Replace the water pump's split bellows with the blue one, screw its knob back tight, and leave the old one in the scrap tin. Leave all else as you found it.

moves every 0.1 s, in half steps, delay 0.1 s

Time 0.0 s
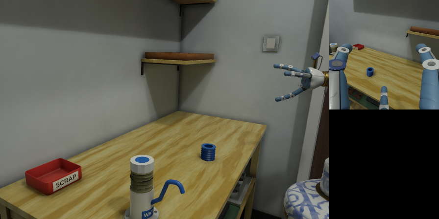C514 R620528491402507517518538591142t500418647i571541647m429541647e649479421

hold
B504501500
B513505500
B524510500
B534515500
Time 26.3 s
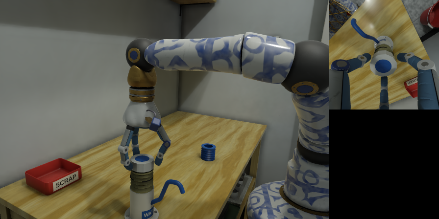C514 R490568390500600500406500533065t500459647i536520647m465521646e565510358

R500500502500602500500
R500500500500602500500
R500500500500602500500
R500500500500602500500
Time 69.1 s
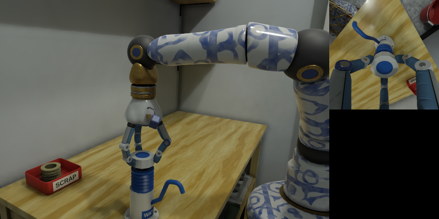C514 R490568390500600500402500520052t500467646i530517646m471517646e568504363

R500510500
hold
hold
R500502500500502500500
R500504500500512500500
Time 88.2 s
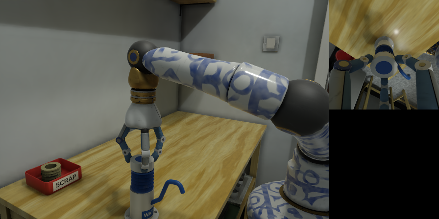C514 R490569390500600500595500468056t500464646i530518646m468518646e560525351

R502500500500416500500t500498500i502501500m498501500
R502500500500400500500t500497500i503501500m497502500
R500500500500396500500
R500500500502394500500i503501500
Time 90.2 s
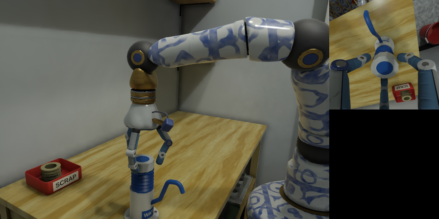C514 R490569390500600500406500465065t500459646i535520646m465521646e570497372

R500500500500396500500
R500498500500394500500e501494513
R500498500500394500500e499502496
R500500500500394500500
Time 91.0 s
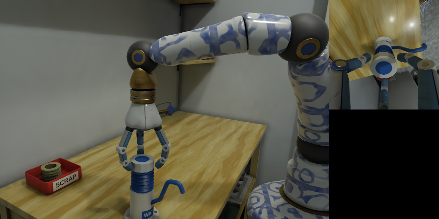C514 R490569390500600500537500407065t500459646i535520646m465521646e570495376

R500498502500402500500
R500500500500438500500
hold
hold
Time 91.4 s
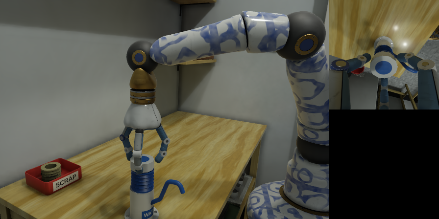C514 R490569390500600500581500441065t500459646i535520646m465521646e570494379

hold
R502498500500500500500
Rt500502500i498499500m502498500
R500500500t500504500i496498500m504497500
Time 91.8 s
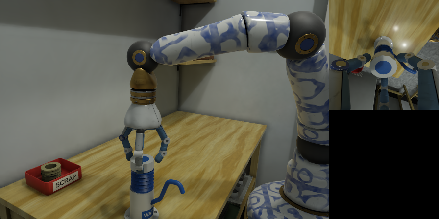C514 R490569390500600500581500442065t500460646i535520646m465520646e570494379

R500500500500502500500t500504500
R500500500500506500500t500504500i496498500m504498500
R500500500500516500500t500499500i496498500m504498500
R500500502500550500500t500507499i492496498m508495498
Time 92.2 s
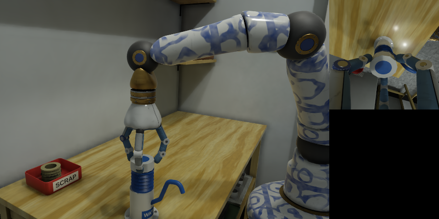C514 R490569390500600500578500437057t500462647i531518646m469518647e570494379

R500500502500584500500t500520494i477487491m524485490
R500500500500602500500t500532487i464480479m537478478
R500498500500606500500t500531486i463479478m538477476
R500498502500604500500t500528488i467481481m535479479
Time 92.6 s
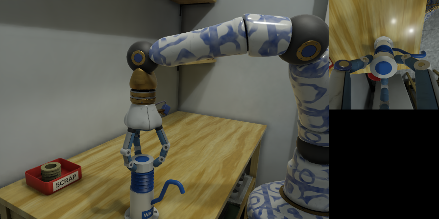C514 R490570390500600500517500402051t500466646i528516646m471518646e570497373

R501498502500604500500t500524490i470483484m531480483
R501498502500606500500t500522492i472484486m529481485
R501498502500606500500t500521492i473485487m527481486
R501498502500606500500t500520493i474485488m527482487e494518476
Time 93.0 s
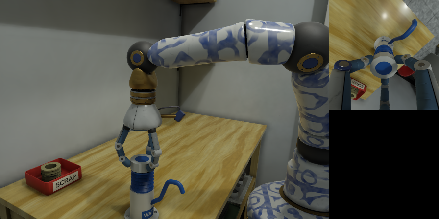C514 R490570390500600499442499419051t500466646i528517646m471519646e569501367

R501498502500604498500t500519493i475486488m526482487
R501498502500606498500m526483487
R501498502502604500500i475486489m525483488
R501498502502604500500
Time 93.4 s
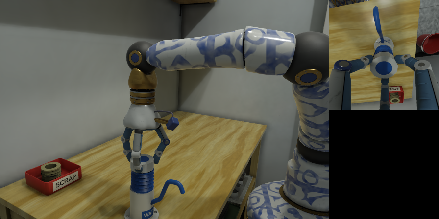C514 R490570390500600500401500484052t500466646i529517646m471519646e567506361

R501498502500604500500
R501498502500606500500
R503498503500606500500
R503498503500604500500
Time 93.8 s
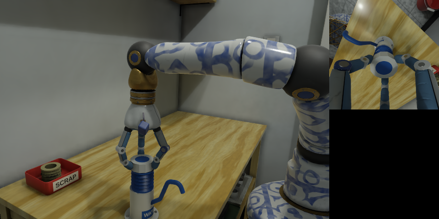C514 R490570390499600500420499560052t500466646i529516646m472519646e565512356

R501498502498606500500i474487488
R501496502499606498500
R501496502500606498500
R503496503500604500500
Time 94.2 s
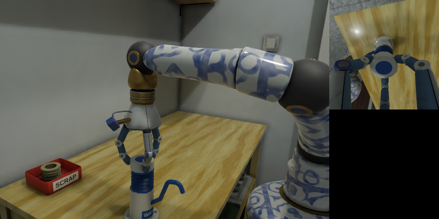C514 R490570390500600500477500597052t500466646i529516646m471519646e563517354

R504496501500604500500e489530487
R502496500500606500500
R502496500500606500500i473488487m525483487e493514496
R502496500498604500500e498502500
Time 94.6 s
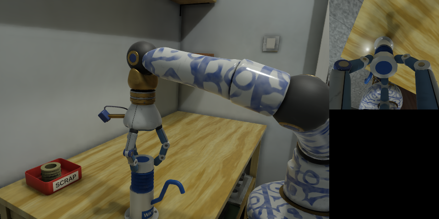C514 R490570390500600501561500579052t500465646i529516646m471518646e561523351

R502496500498606500500e500496502
R502496500500608500500e502496500
R502496500500606500500t500521493m527482487
R500496500500604500500
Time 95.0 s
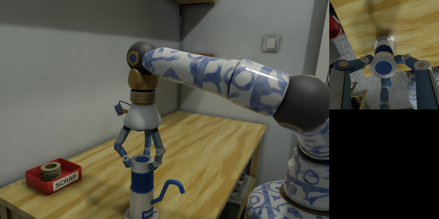C514 R490570390500600500599500511051t500465646i528516646m471518646e560524351

R500496500500598500500
R500496500500560502500
R500496500500522500500t500520493i474487488m526483487
hold
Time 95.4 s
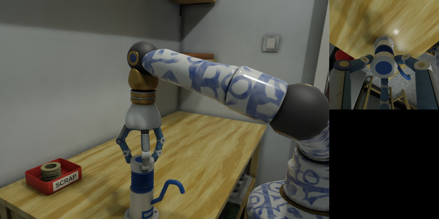C514 R490570390500600500593500464052t500465646i528517646m471518646e559527350

Rt500519493i475488489m525484488
Rt500515496i481491493m519488492
Rt500505499i493497498m507496498
R500496502500498502500t500499500i501500500m499500500
R500498500500494502500t500499500i501500500m499500500
R500498500500486500500t500498500i501500500m499500500
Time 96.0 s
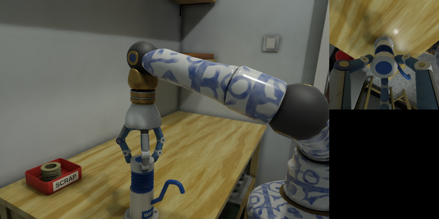C514 R490570390500600500594500465054t500465646i529518646m469519647e559527350

R500498500500450500500t500498500i502500500m499501500
R500500500500412500500t500496500i503501500m497502500e507484506
R502500500502392500500i503501500
R500500500502390500500i503501500
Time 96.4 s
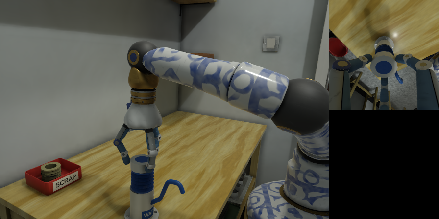C514 R490570390500600500599500512060t500461646i532519646m467520647e561523351

R502498500500392500500i502501500
R500500500500392500500i502501500m499500500
R500500500500392500500
R500498500500390500500e509476513
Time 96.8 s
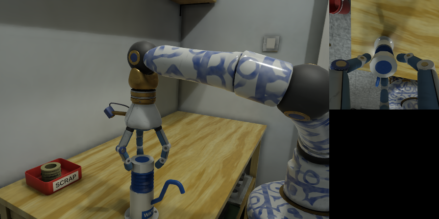C514 R490570390500600500567500574064t500460646i534520646m466521647e563518353

R500498500500390500500
R500500500500392500500
R502500500500392500500
R502500500500392500500
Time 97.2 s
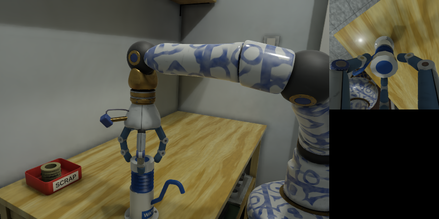C514 R490570390500600500480500598065t500460646i535520646m465521647e565510358

R500500500500392500500
R500498502500392500500
R500498500500392500500
R500500500500392500500
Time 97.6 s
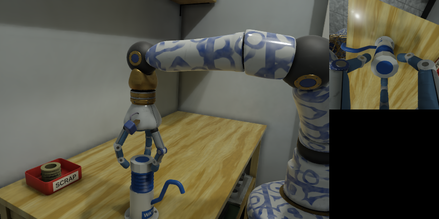C514 R490570390500600500415500552065t500460646i535520646m465521647e567504363

R500500500500392500500
R500500500500392500500
R500498500500392500500
R500498500500390500500
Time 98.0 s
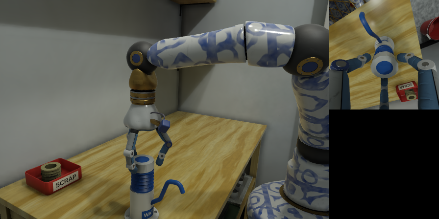C514 R490570390500600500401500483065t500460646i535520646m465521647e568501367

R500500500500390500500
R502500499500392500500
R502500500500392500500
R500500500500392500500
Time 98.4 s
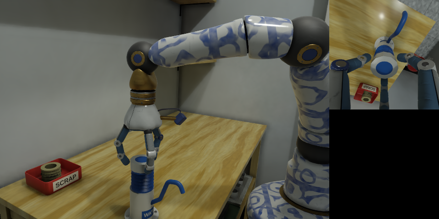C514 R490570390500600500454500411065t500460646i535520646m465521647e570496374

R498498500500390500500e500498508
R500498500500390500500e499502498
R500500500500392500500e499502498
R502500500500392500500
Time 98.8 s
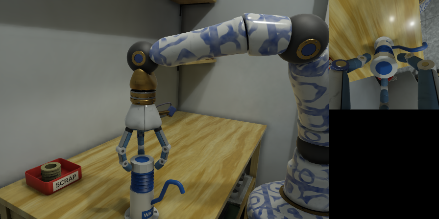C514 R490570390500600500535500406065t500460646i535520646m465521647e570496375

R502500500500392500500
R500498500500400500500
R498500500500436500500
hold
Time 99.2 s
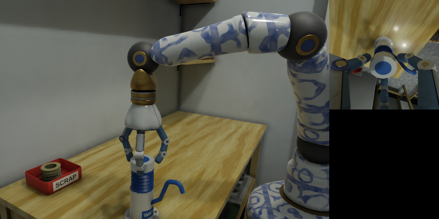C514 R490570390500600500589500455065t500460646i535520646m465521647e570494379

hold
hold
R502498500500500500500
Rt500502500i498499500m502498500
R500500500t500504500i496498500m504497500
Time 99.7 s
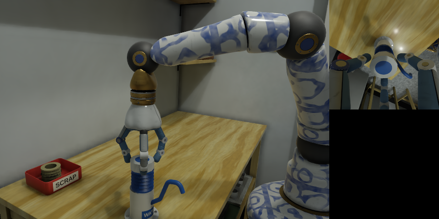C514 R490570390500600500591500459065t500460646i535520646m465521647e570494379

R500500500500502500500t500504500
R500500500t500504500i496498500m504497500
R500500500500502500500t500499500i496498500m505497500
R500500500500506500500
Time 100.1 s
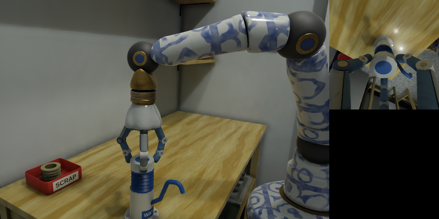C514 R490570390500600500591500458057t500463646i531518646m469518647e570494379

R500500500500514500500t500501500i500500501m501499499
R500500502500548500500t500515497i484491495m517490494
R500500502500584500500t500528490i469482484m531482483
R500500500500600500500t500535484i460477473m541476472
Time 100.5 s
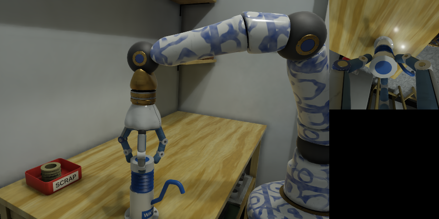C514 R490570390500600500577500436053t500464646i529517646m471518647e570495376

R500498500500602500500i461477474e497510479
R501498502500600500500m540476473
R501498502500600500500t500532485
R501498502500602500500
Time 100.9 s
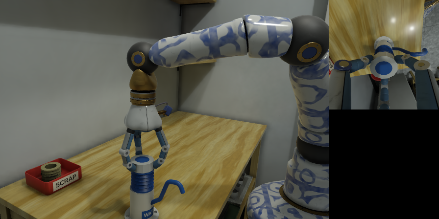C514 R490570390500600500512500401051t500466646i528517646m471518646e569498371

R501498502500602500500
R501498502500602500500
R501498502500602500500
R501496502500600500500
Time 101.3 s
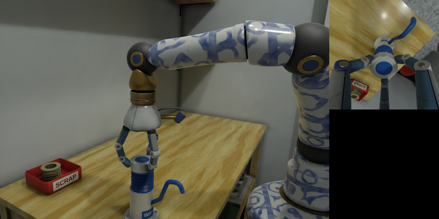C514 R490570390500600500439500421051t500466646i528517646m472518646e568502365

R501496502500602500500
R501496502500602500500
R501496502500602500500
R503496503500602500500
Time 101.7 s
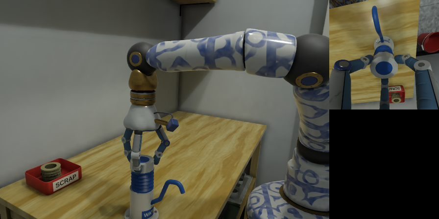C514 R490570390500600500401500486051t500466646i529517646m472518646e566508359

R503496503500602500500
R501496502500602500500i460478475
R501496502500600500500
R501496502500602500500
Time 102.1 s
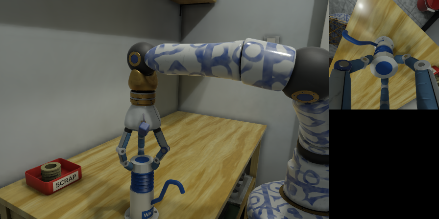C514 R490570390500600500419500559051t500466646i529517646m472518646e564514355

R503496503500602500500
R503496503500602500500
R501496502498598500500
R501496502498578500500
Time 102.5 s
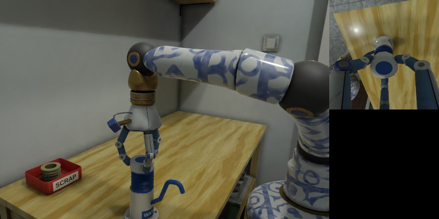C514 R490570390500600500482500598051t500466646i529517646m472518646e562519352

R502496500500560500500
R502496500500550500500e494518492
R502496500500548500500
R502496500500548500500
